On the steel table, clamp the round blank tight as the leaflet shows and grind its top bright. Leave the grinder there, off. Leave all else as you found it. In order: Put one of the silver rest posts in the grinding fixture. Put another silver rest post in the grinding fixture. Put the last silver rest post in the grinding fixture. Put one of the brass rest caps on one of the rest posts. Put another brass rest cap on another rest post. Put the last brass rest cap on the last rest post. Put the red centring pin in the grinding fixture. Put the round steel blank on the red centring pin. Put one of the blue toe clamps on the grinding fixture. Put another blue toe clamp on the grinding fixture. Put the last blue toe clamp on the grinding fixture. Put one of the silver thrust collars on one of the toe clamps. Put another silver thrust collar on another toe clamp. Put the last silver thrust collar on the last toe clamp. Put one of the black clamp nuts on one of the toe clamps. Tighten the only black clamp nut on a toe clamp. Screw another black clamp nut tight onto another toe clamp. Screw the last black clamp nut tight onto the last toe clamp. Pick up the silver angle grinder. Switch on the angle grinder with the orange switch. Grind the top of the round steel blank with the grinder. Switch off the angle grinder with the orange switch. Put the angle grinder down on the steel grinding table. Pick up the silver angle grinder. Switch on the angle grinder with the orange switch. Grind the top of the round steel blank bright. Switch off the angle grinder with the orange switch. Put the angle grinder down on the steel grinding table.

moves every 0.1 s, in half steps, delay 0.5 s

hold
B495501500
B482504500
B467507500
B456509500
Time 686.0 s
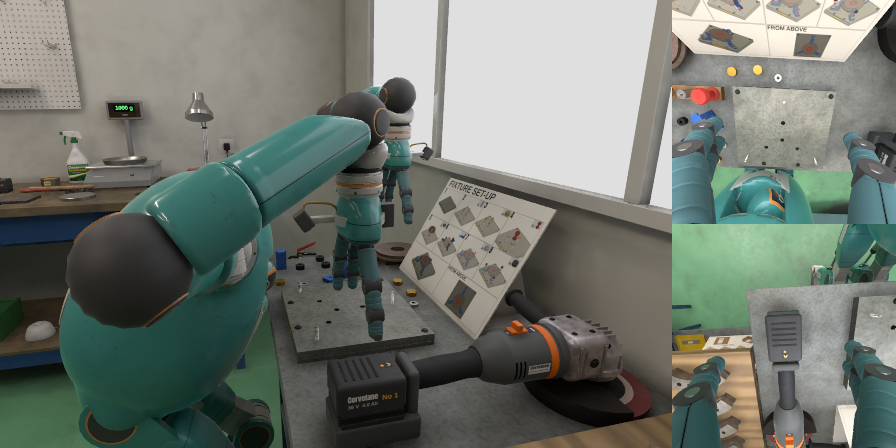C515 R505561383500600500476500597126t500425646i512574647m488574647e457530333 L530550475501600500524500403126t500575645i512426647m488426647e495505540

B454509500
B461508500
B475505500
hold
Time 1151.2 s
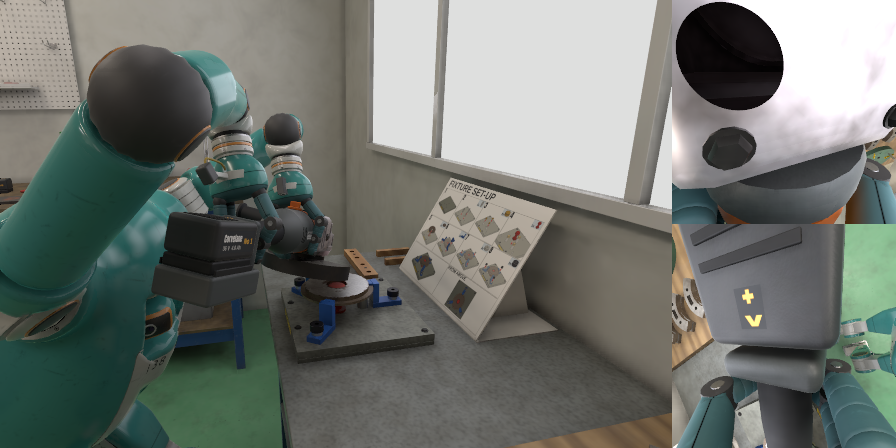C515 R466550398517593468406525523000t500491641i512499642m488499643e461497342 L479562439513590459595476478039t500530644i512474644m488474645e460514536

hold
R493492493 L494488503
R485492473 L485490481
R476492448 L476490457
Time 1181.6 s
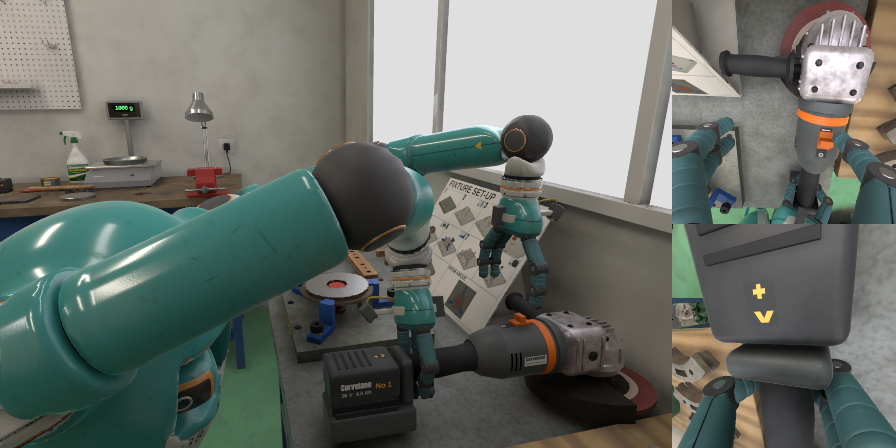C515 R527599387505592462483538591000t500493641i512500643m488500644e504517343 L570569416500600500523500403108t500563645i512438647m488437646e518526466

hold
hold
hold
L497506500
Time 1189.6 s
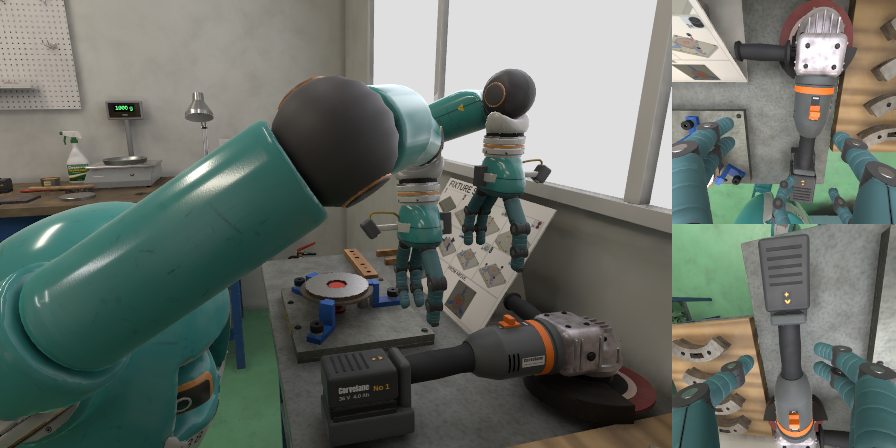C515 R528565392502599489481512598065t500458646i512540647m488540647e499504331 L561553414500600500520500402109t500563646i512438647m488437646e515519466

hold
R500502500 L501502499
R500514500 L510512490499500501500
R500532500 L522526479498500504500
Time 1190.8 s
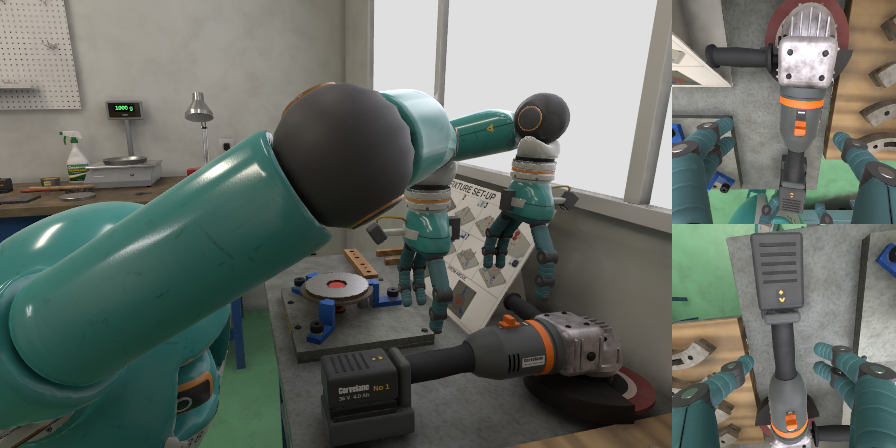C515 R528571391500600500481500598065t500458646i512540647m488540647e500506323 L570563406494600499520501402109t500563646i512438647m488437646e520523457

R500542500 L497568500
R500526500 L497566500
R500512500 L496556498
L499540499
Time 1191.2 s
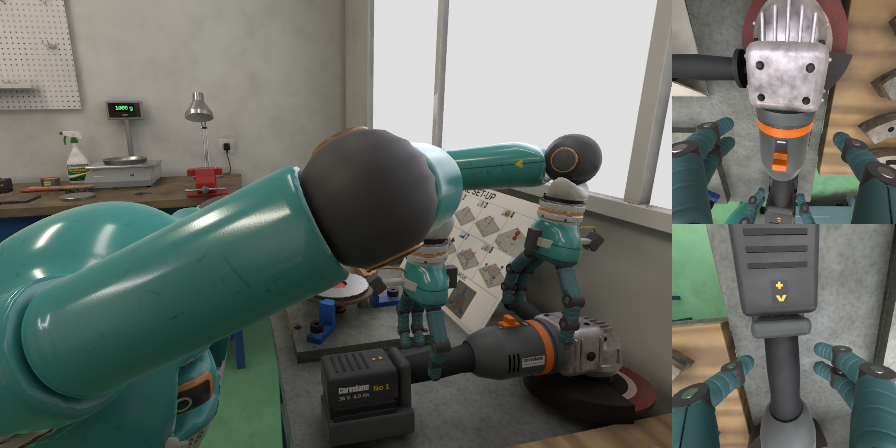C515 R528588391500600500480500598065t500458646i512540647m488540647e504513322 L575577401490599498520500402109t500563646i512438647m488437646e524530447

L500520500
hold
hold
Rt500504500i500496500m500496500 Lt500496500i500505500m500506501
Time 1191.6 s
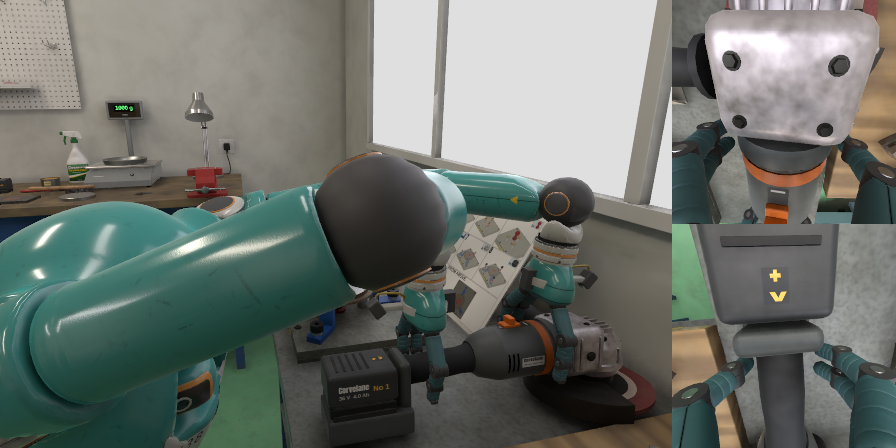C515 R528596391500600500480500598065t500458646i512540647m488540647e506518323 L575593400490600498520500402109t500563646i512438647m488437646e525538451

Rt500505500i500495500m500495500 Lt500495500
Rt500505500i500495500m500495500 Li500506500m500506500
Rt500505500i500495500m500495500 Li500506500m500505500
Rt500505500i500495500m500495500 Lt500498500i500506501m500504500
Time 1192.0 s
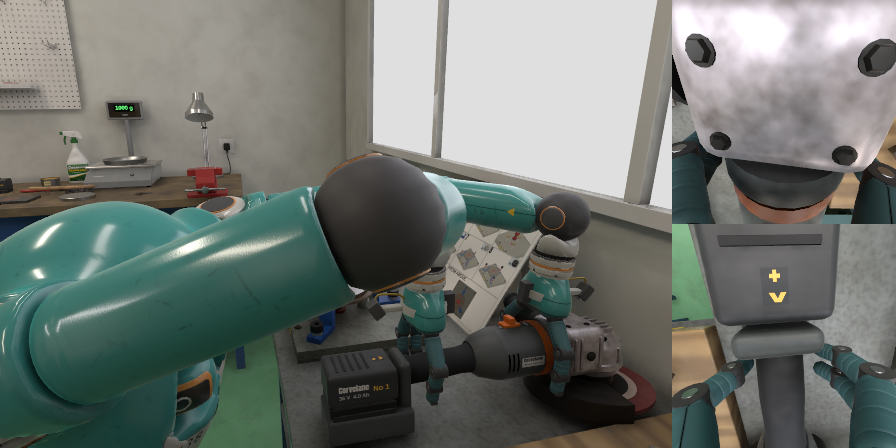C515 R528596392500600500480500598065t500458646i512540647m488540647e506518323 L575595400491600498520500402109t500563646i512437646m488437646e525539451

Rt500505500i500495500m500495500 Lt500498500i500506501m500505500
Rt500505500i500495500m500495500 Lt500497500i500506501m500505500
Rt500505500i500495500m500495500 Lt500497500i500505500m500505500
Rt500505500i500495500m500495500 Lt500496500i500505500m500505500
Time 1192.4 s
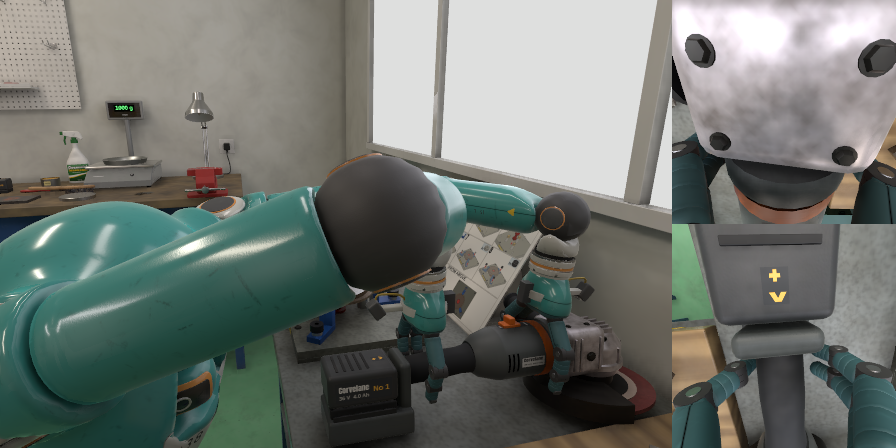C515 R528596392500600500480500598056t500463646i512536647m488536647e506518323 L575595400491600498520500402099t500559646i512442646m488444647e525539451

Rt500505500i500495500m500495500 Lt500496500i500505500m500505500
Rt500505500i500495500m500495500 Lt500496500i500505500m500505500
Rt500505500i500495500m500495500 Lt500496500i500505500m500505500
Rt500505500i500495500m500495500 Lt500496500i500506500m500505500
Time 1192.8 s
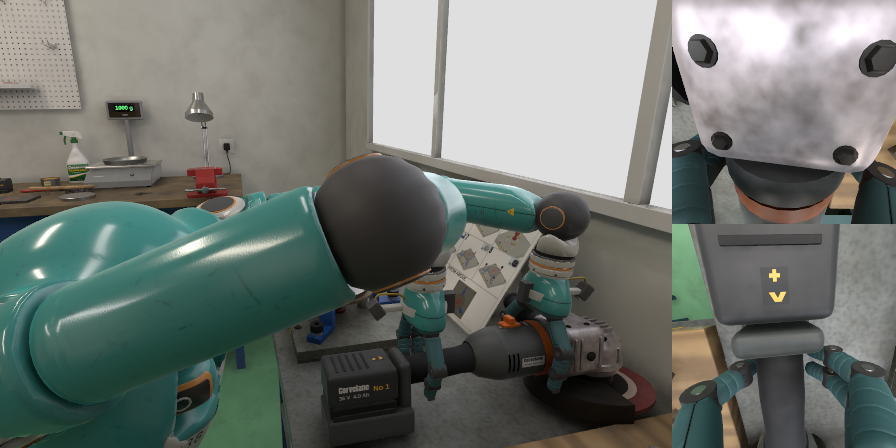C515 R528596392500600500480500598043t500469646i512530647m488530647e506518323 L574595401491600498520500402090t500556646i512448647m488450647e525539452

Rt500505500i500495500m500495500 Lt500496500i500506500m500505500
Rt500500499i500495500m500495500 Lt500496500i500506501m500505500
Rt500499500i500495500m500495500 Lt500496500i500506501m500505500
Ri500495500m500495500 Lt500496500i500505500m500505500
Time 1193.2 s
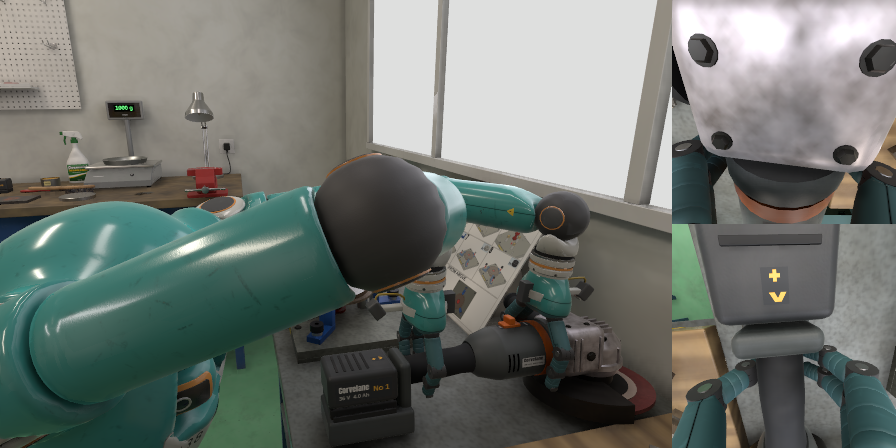C515 R528596392500600500480500598033t500475646i512525647m488525647e506518323 L574595401491600498520500402082t500552646i512451646m488455647e525539452

Ri500495500m500495500 Lt500496500i500505500m500505500
Ri500495500m500495500 Lt500496500i500505500m500505500
Ri500495500m500495500 Lt500501500i500505500m500505500
Ri500495500m500495500 Li500505500m500499500
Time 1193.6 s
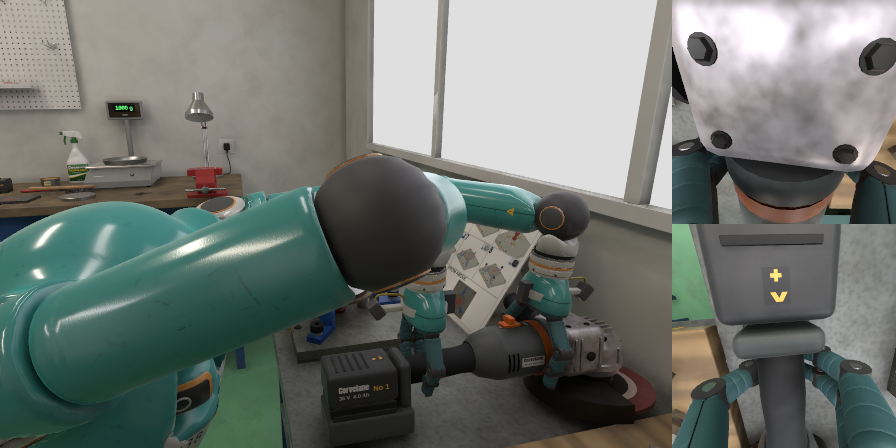C515 R528596391500600500480500598025t500477645i512519647m488519647e506518323 L574595400491600498520500402072t500547646i512456646m488460647e525539452

Ri500495500m500495500 Li500505500m500499500
Ri500499500m500494500 Li500505500
Rt500510497i500493497m500493497 Lt500496500i500503500m500504500
Rt500520492i500487493m500487493 Lt500485498i500510498m500512498
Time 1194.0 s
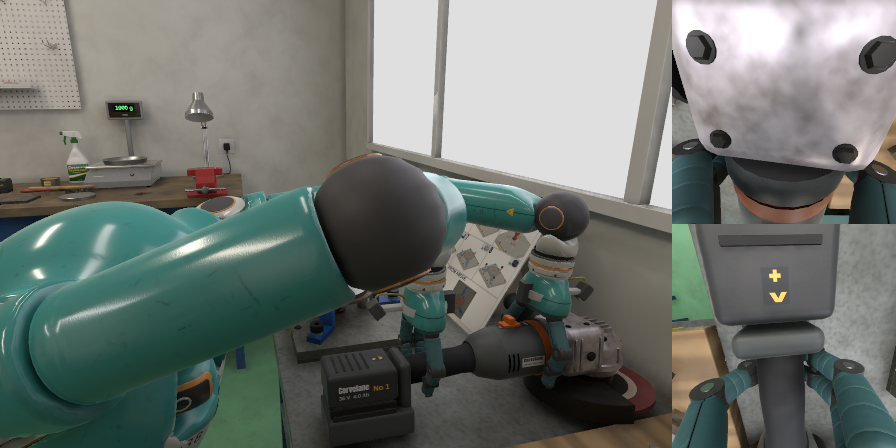C515 R528596391500600500480500598020t500476646i512513647m488513647e506518323 L574595400491600498520500402064t500544646i512460646m488464647e525539452

Rt500526488i500481490m500482490 Lt500475496i500518497m500519496
Rt500523490 Lt500474495i500521496m500521495
Ri500482492m500483492 Lt500474495i500524495m500524494
Rt500516494 Li500524495m500525494
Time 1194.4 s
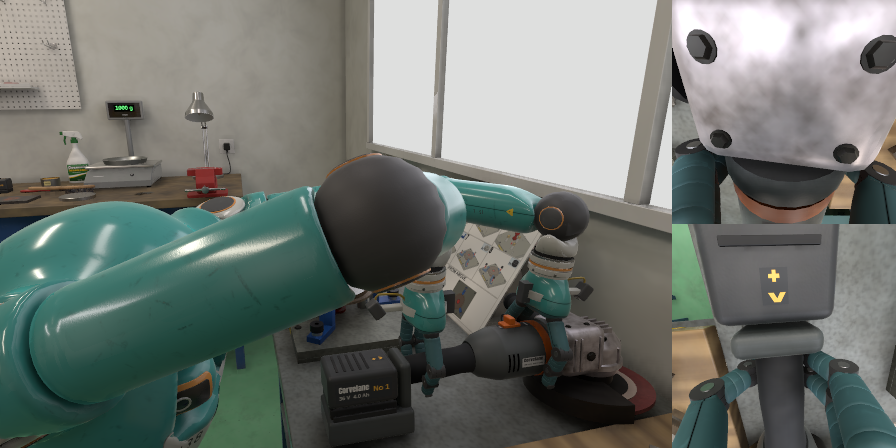C515 R528596392500600500480500598016t500477646i512510647m488509647e506518323 L574595400491600498520500402064t500545646i512463647m488464647e525539452

Ri500483492m500484492 Lt500477496
Lm500524494
hold
hold
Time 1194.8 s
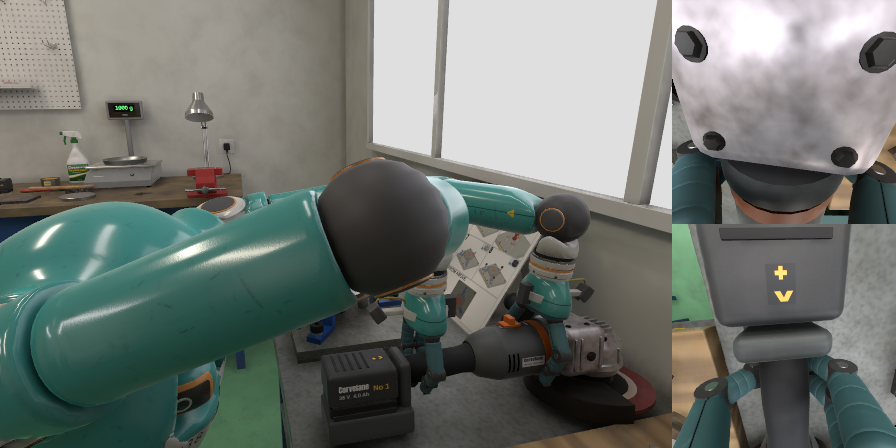C515 R528598391499600500480500598004t500486642i512507645m488506645e506518323 L574596400491600498520500402054t500538644i512466646m488467646e525539452

R500488503 L503496503
R501486504 L504494504
R503482506 L504490507
R503480509t500518492i500484492 L505488511
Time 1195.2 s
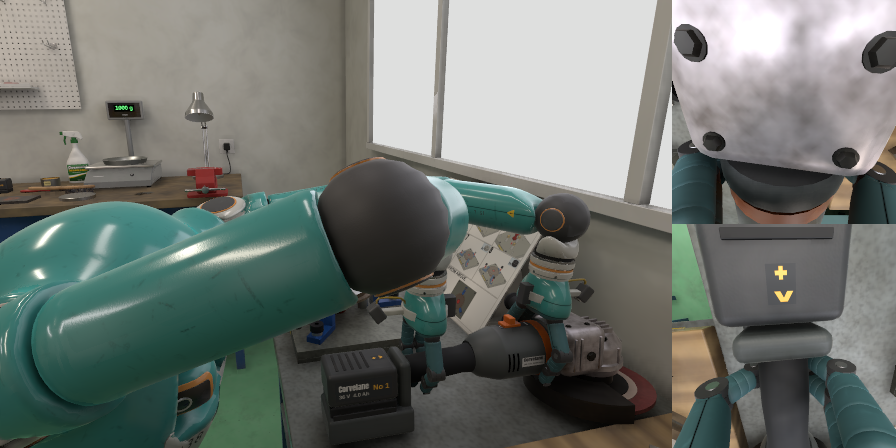C515 R528598391500600500480500598004t500485643i512506645m488506645e506518323 L574596400491600498520500402054t500538644i512466646m488467646e525539452

R503482511 L504488516
R501486513501500499500 L502488517
R501490507506500500500 L501492513504498502500
R501494501510498502500 L501496507510498502500
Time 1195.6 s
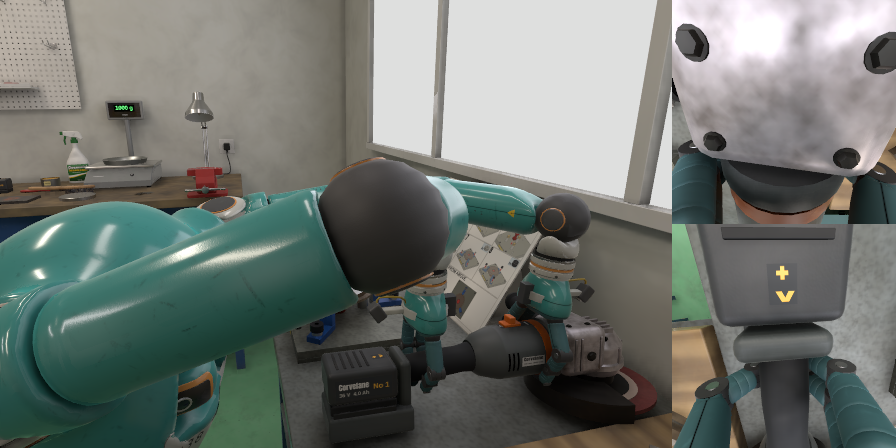C515 R529598392499600500480500598004t500485643i512506645m488506645e506518323 L575596401491600498520500402054t500538644i512467646m488467646e525539452

R502498493514496503500 L501500499514498503500
R500500486514496503500 L502500493514498503500
R499502487510498502500 L500500492510500502500
R499502493507500502500 L500502494506500500500
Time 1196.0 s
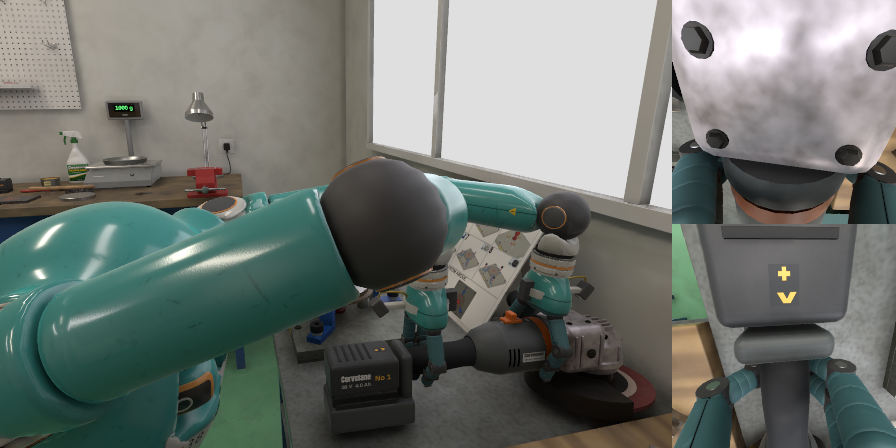C515 R529597394500600501480499598003t500486643i512507645m488506645e506518325 L576595403490599498520500402054t500538644i512467646m488468647e525539452

R497500497 L500502500
R497500497 L500504500503502500500
hold
hold
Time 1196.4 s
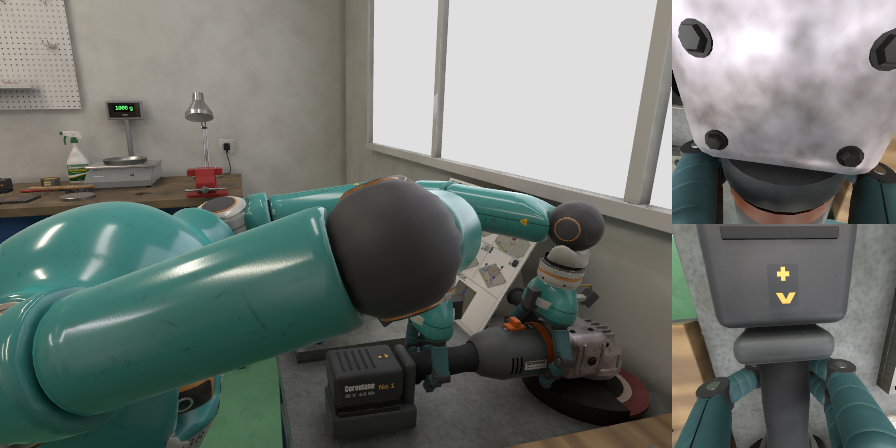C515 R530599393497599510479489597003t500486643i512506645m488506645e508522319 L576598402487599508522511403053t500538644i512468646m488468647e526540445

Rt500512495i500490496m500490496 Lt500482497i500515497m500517496
Rt500504499i500496499m500496499 Lt500494499i500505499m500506499
Rt500499500i500501500m500501500 Lt500501500i500499500m500499500
Rt500498500i500502500m500502500 Lt500502500i500498500m500497500
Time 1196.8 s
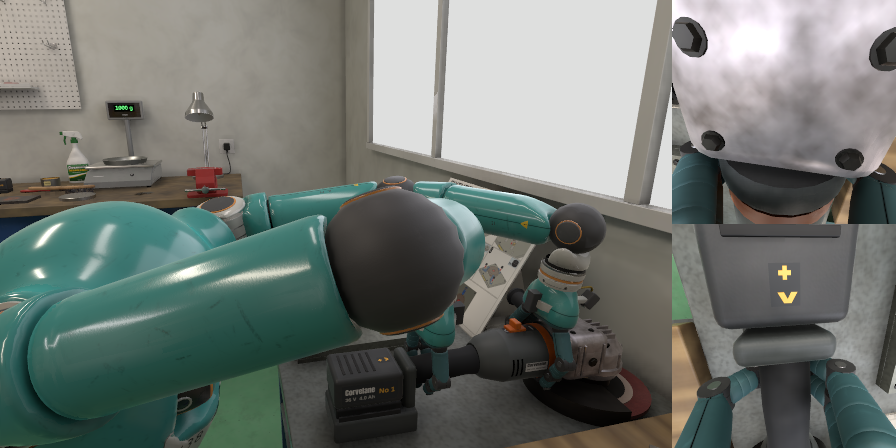C515 R530600393497599512479487597000t500488642i512505644m488505644e508522318 L576598402488599509522511403052t500538644i512468646m488468647e526540445

Rt500497499i500502499m500502499 Lt500503500i500497500m500497500
Rt500497499i500503499m500503499 Lt500503500i500497500m500496500
Rt500485501i500518500m500518500 Lt500513501i500485501m500484500
Rt500476503i500529501m500531501 Lt500521501i500475500m500478500
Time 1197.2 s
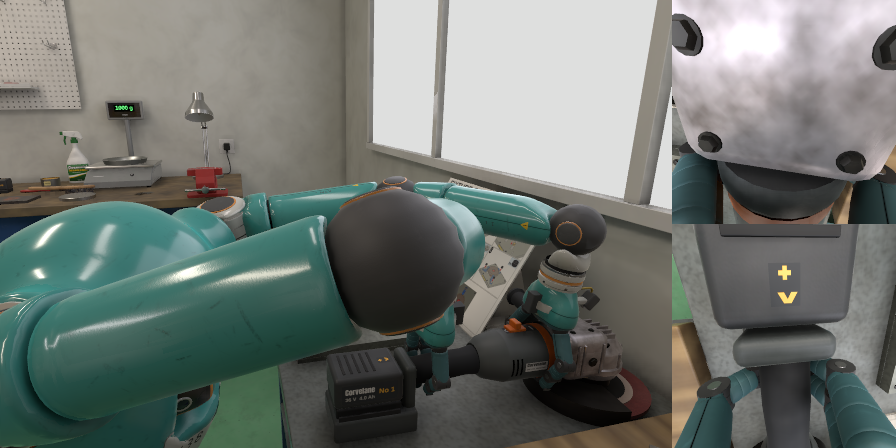C515 R530600393497599512479487597003t500486643i512506645m488506645e508522318 L576598402487599510522512403054t500539644i512467646m488468647e526540444

Rt500475503i500532501m500532501 Lt500521501i500468498m500476500
Rt500486502i500519501m500519501 Lt500512500i500472496
Rt500496500i500508500m500507500 Li500481496
Ri500501500
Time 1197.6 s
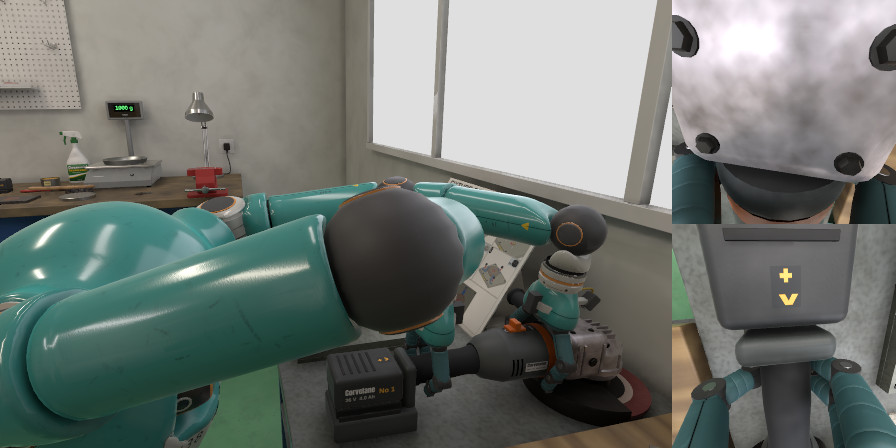C515 R530599393497599512479488597010t500483642i512510645m488510645e508522317 L576598402487599510522512403061t500542644i512463646m488464647e526540444

Li500498500
Lt500499500i500502501
Rt500499500 Li500506502
Li500508502
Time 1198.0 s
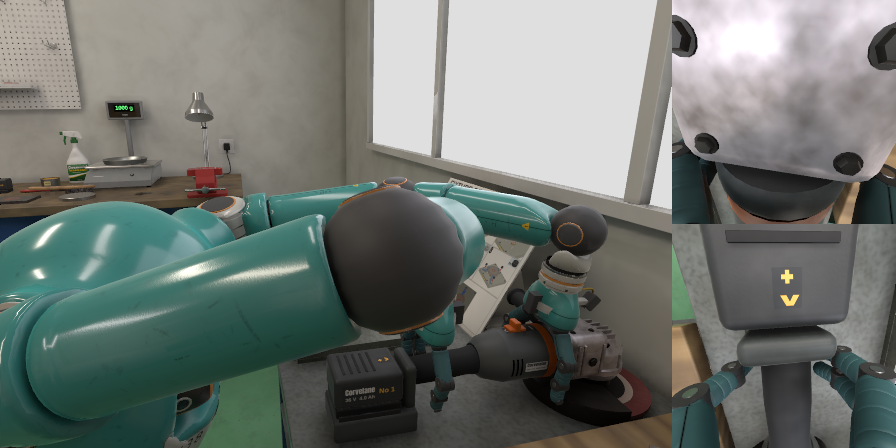C515 R530599393497599512479488597066t500458646i512541646m488541646e508522317 L576598402487599510522513403112t500564645i512430644m488439647e526540444

Li500509502
Lt500501500i500508502
Li500507502
R500498500 L500498500i500506502
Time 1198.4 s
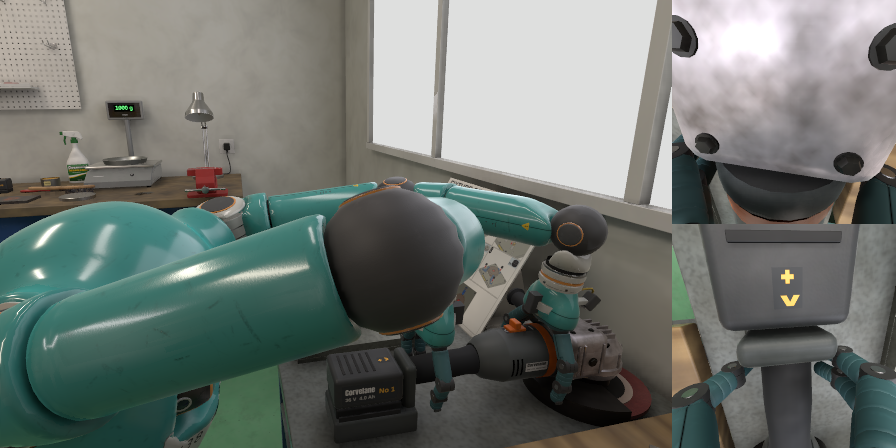C515 R530599393497599512479488597065t500459645i512541646m488541646e508522317 L576598402487599510522513403114t500563645i512426644m488438647e526540444

R501488499 L501488499
R502474496 L503472497
R500454494 L506450494
R502436493 L507432493i500499499
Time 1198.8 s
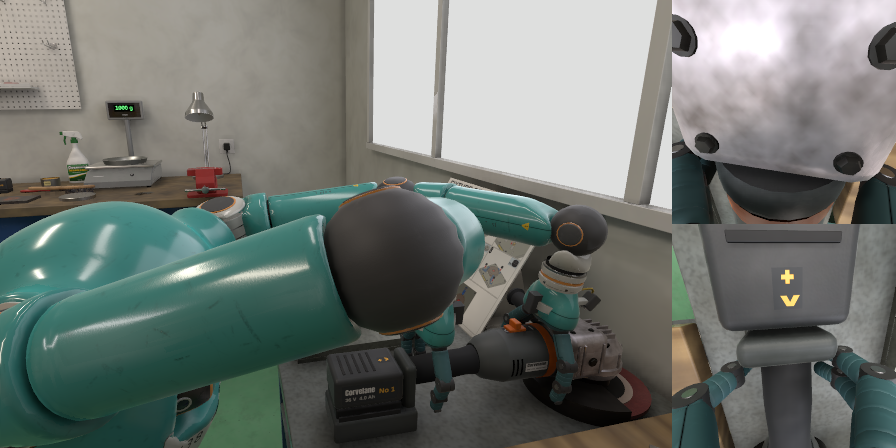C515 R530599393497599512479488597065t500458645i512541646m488541646e508522317 L576598402487599510522512403109t500563645i512436646m488438647e526540444

R502426490 L509422492
R500420492 L507420496i500498499
R502418496496500498500 L493424507499500496500
R500418500492500497500 L478428521496500493500
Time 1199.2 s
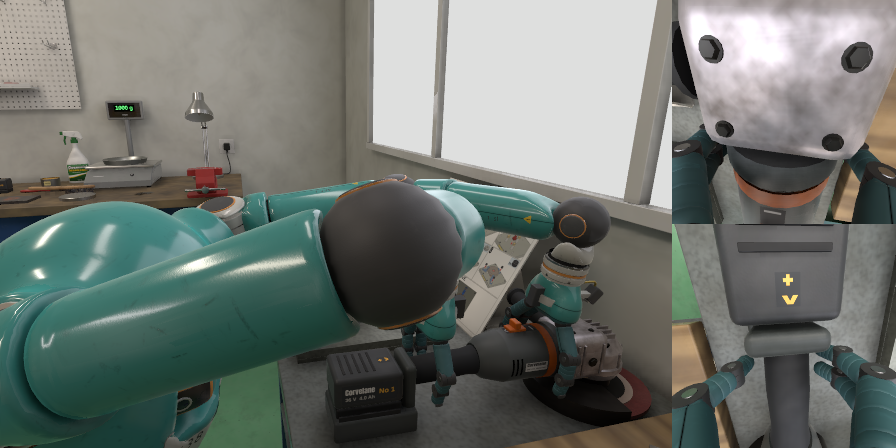C515 R530595392497599512479488597065t500458645i512541646m488541646e507521317 L577594402487599510522512403108t500563645i512440648m488438647e526539443

R496420507487500498500 L464434537492500491500
R495424510486500497500 L454438544492502491500
R498442510489500497500 L449440545493502490500
R500464506493500498500 L452444543492500491500
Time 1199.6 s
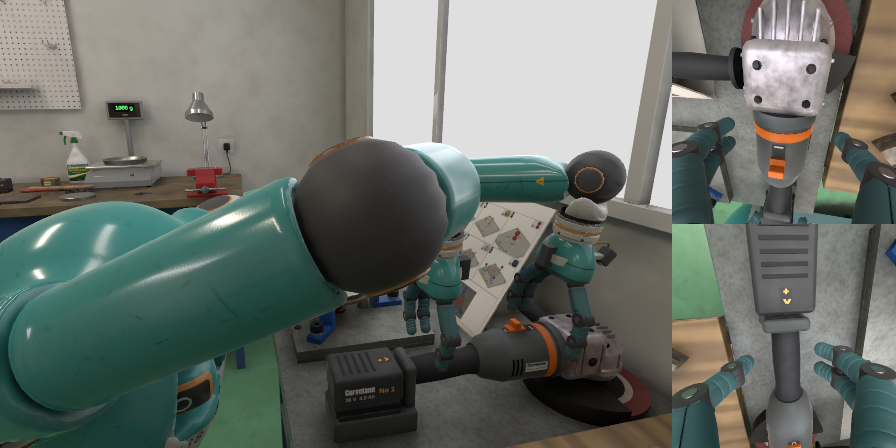C515 R531579390497599512479488597065t500458645i512541646m488541646e504514315 L578577401487599509522512403108t500564645i512439647m488438647e524532436

R499484501494500500500 L464458532493500493500
L478474521496500496500e481482535
L490488510
hold
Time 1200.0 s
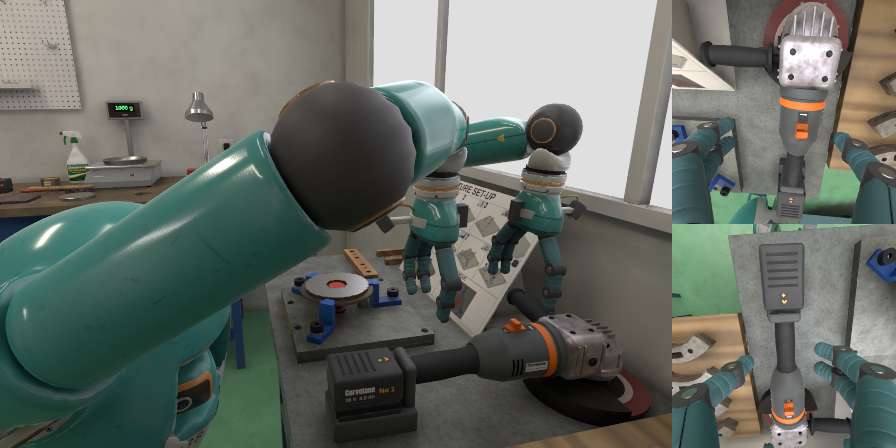C515 R530561392500600502478498598065t500458645i512541646m488541646e499505322 L568561410496600504521505402108t500563645i512438647m488438647e519522458

R500500500
L501500499
hold
hold
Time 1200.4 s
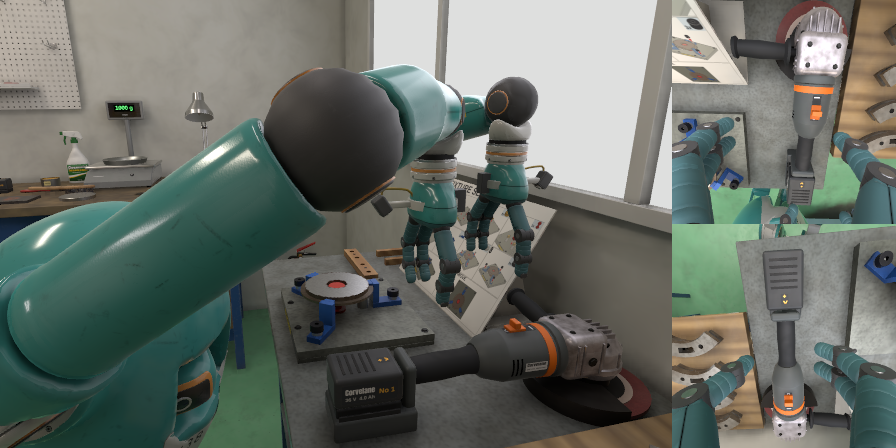C515 R530559392500600500478500598065t500458645i512541646m488541646e499504324 L563555415501600500522500402108t500563645i512438647m488438647e515519467

hold
hold
hold
hold
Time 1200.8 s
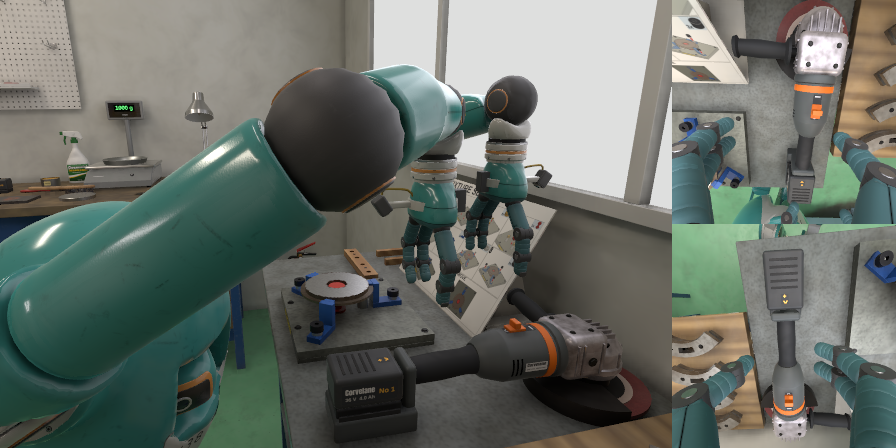C515 R530559392500600500478500598065t500458645i512541646m488541646e499504324 L563555415500600500522500402108t500563645i512438647m488438647e515519467

hold
hold
hold
hold
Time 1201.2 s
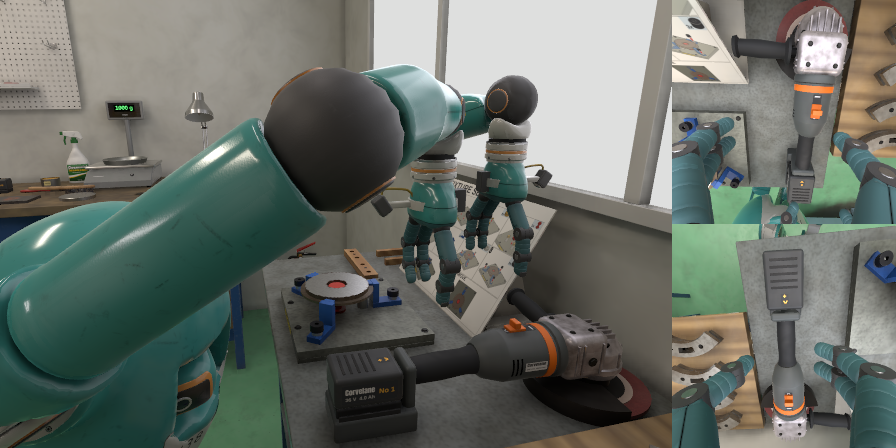C515 R530559392500600500478500598065t500458645i512541646m488541646e499504324 L563555415500600500522500402108t500563645i512438647m488438647e515519467

hold
hold
hold
hold
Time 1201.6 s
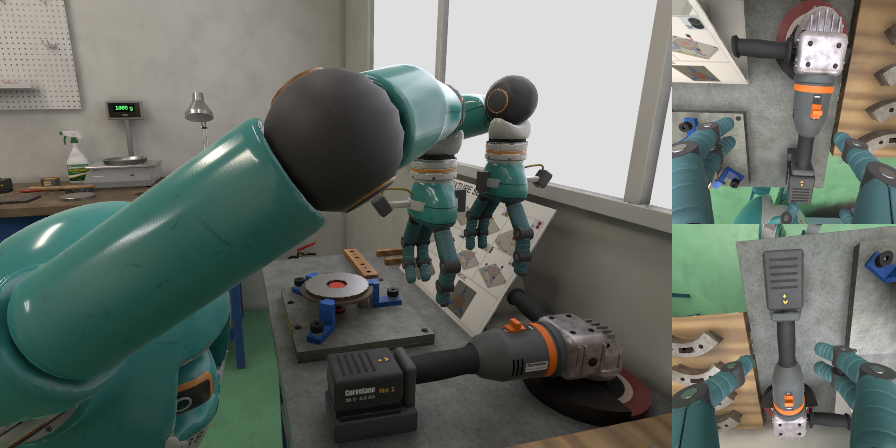C515 R530559392500600500478500598065t500458645i512541646m488541646e499504324 L563555415500600500522500402108t500563645i512438647m488438647e515518467

hold
hold
hold
hold
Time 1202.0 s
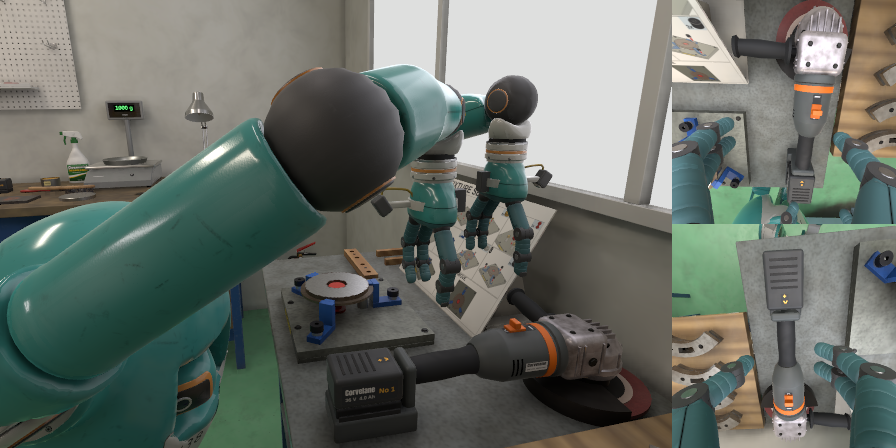C515 R530559392500600500478500598065t500458645i512541646m488541646e499504324 L563555415500600500522500402108t500563645i512438647m488438647e515519467

done
